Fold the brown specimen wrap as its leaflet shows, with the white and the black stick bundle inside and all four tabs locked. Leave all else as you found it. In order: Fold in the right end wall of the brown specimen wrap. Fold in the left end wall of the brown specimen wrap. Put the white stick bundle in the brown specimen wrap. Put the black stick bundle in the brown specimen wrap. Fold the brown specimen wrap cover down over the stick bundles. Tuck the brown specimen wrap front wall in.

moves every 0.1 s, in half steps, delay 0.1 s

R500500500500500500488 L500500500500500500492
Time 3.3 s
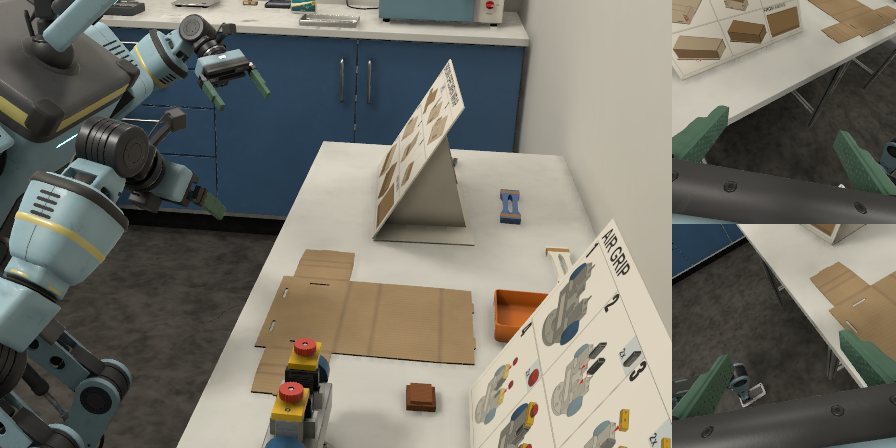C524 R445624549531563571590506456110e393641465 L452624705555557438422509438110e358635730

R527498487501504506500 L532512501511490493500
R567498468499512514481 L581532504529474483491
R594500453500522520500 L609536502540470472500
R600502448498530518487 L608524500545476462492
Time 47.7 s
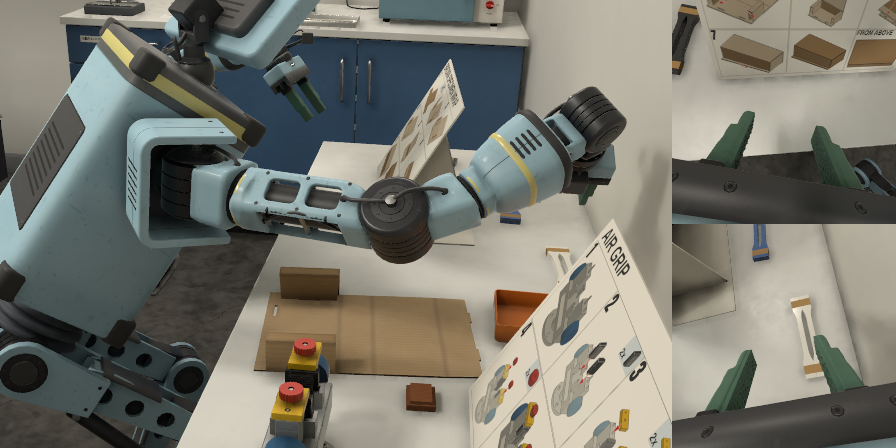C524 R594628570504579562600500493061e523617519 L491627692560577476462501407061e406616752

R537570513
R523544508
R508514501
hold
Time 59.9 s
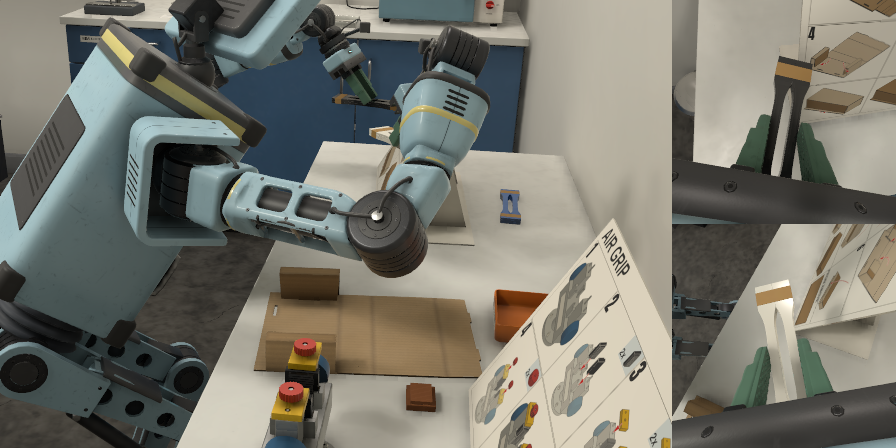C524 R529610592470579554587499549029e519619511 L521625721558578477457505410029e423618749

L484496373498530500500e525496492
L494504370498530502500
L500506371498530502500
L502508373496528502500
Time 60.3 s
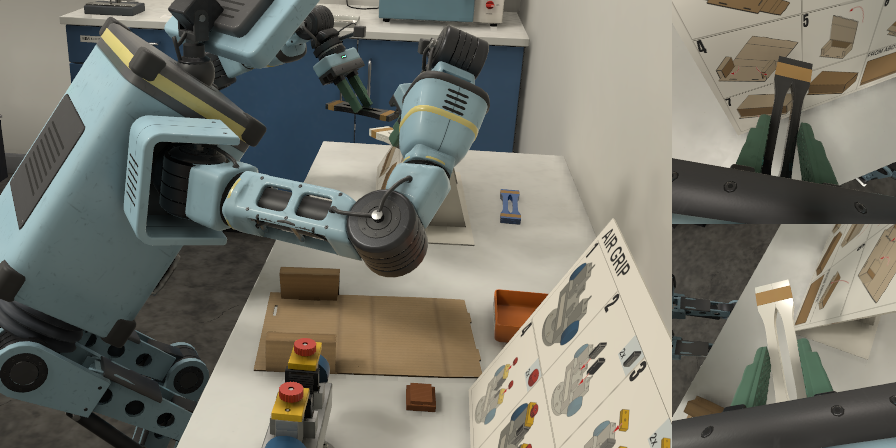C524 R529610592471579554588500548029e519618511 L517624694551578464438504421029e427617747

L504510373496528504500
L502510375498528504500
L502510375498526502500e568496457
L501508377498526502500
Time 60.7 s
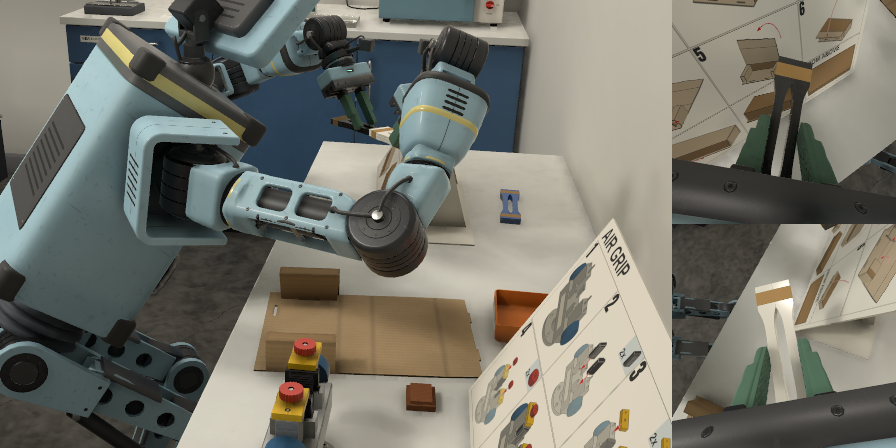C524 R530610592471579554588500548029e519618511 L517627666540579454423501436029e443618739

L499506378498526500500
L497504386498524500500
L497502430
L500498476500504498500
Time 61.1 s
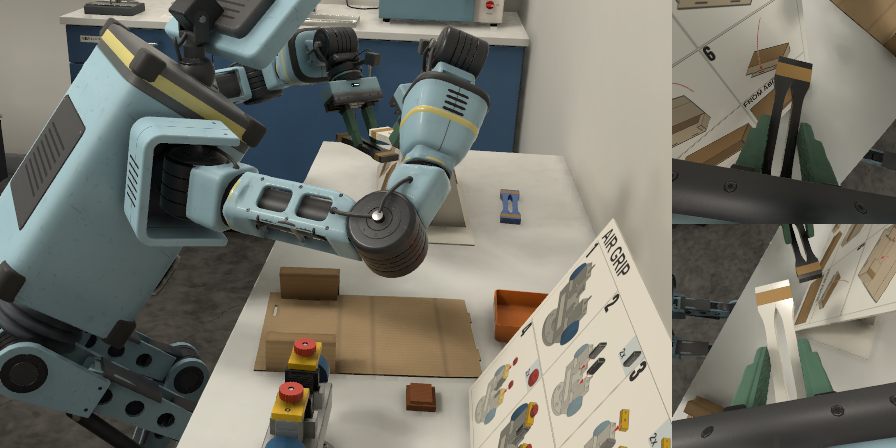C524 R530610592471579554588500548029e519619511 L517628641530579447413500451029e457617727

hold
hold
B499500499
B494497493
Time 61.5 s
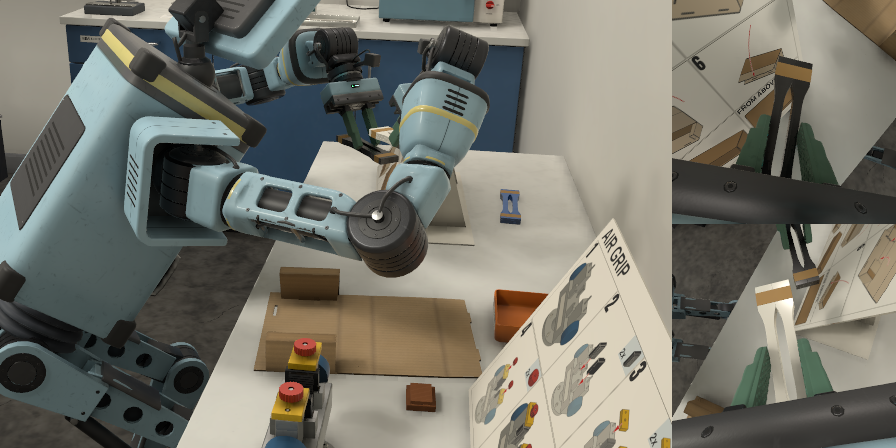C524 R529610592471579554588500548029e519619511 L517628640530579446413501451029e459617726

B485492482
B474486469
R497498492502500500500 B464480457
B456476447
